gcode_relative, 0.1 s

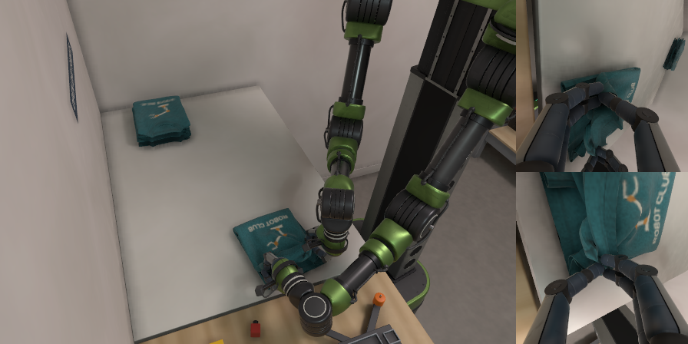R 448 121 847, -1 -49 -87, -3 -87 49, 0, tips 0 -6 142, 12 7 145, -12 7 145. L 601 118 847, -3 -72 -70, -3 -70 72, 0, tips 0 4 141, 12 -7 144, -12 -8 144. Base. Camera 951 625 1791, -38 -62 -69, -86 50 2

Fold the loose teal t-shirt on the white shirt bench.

T1 G91 G1 X0.2 Y2.1 Z-1.7 A-0.5 B0.2 C0.0 S0.0
T2 G91 G1 X0.4 Y2.0 Z-1.9 A-0.5 B0.2 C0.5 S0.0
